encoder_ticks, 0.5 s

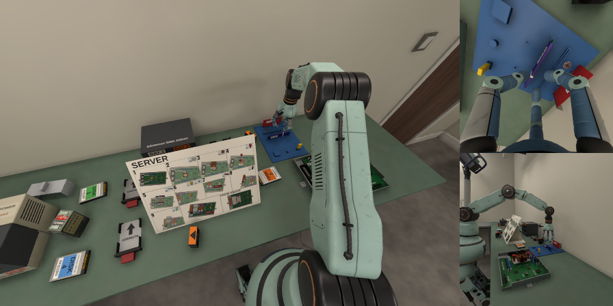R joints 22 51 63 2 61 -22, 588 -240 87, -1 0 -100, 100 -1 -1, 30, tips 0 -23 147, 20 12 147, -20 12 147. Torso joints 300. Base. Camera 43 190 695, 59 -17 -79, -27 -96 0
2297,2624,2763,2074,2745,1792,30,0,-23,147,20,12,147,-20,12,147,300,0,0,2048

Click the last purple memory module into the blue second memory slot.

2292,2643,2763,2075,2720,1784,30,0,-23,147,20,12,147,-20,11,147,300,0,0,2048
